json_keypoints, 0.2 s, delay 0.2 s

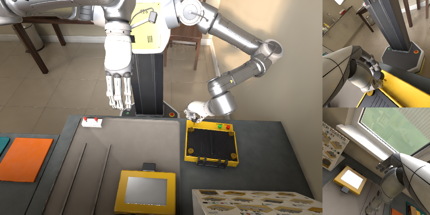R 561 39 443, 0 0 -100, 100 0 0, 104, tips 9 -10 133, 25 112 135, 7 113 135, -11 113 131. L 392 286 86, 0 -1 -100, 59 80 -1, 20, tips 16 -33 134, 26 -70 135, 7 -68 136, -11 -46 60. Base. Camera 949 150 836, -64 -3 -77, -4 100 0
{"right": {"points": [561.0, 39.0, 562.8, 498.9, 38.8, 442.9, 622.6, 38.8, 442.7], "thumb": [8.8, -10.0, 133.1], "index": [24.9, 112.2, 134.9], "middle": [6.5, 112.7, 135.3], "ring": [-11.4, 113.1, 131.3]}, "left": {"points": [392.9, 286.6, 205.8, 404.3, 302.1, 85.6, 380.4, 269.7, 85.9], "thumb": [15.6, -32.6, 134.4], "index": [26.1, -69.8, 135.0], "middle": [7.0, -68.4, 135.8], "ring": [-11.1, -46.4, 60.3]}, "base": [0.0, 0.0, 0.000]}

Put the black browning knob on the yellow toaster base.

{"right": {"points": [561.6, 38.4, 562.5, 499.5, 38.2, 442.6, 623.2, 38.2, 442.4]}, "left": {"points": [393.7, 289.7, 188.6, 400.6, 300.1, 68.6, 385.5, 279.8, 68.6], "thumb": [14.6, -44.9, 131.3], "index": [24.5, -64.9, 134.0], "middle": [6.3, -62.4, 133.3], "ring": [-11.0, -45.8, 60.5]}, "base": [0.0, 0.1, 0.000]}
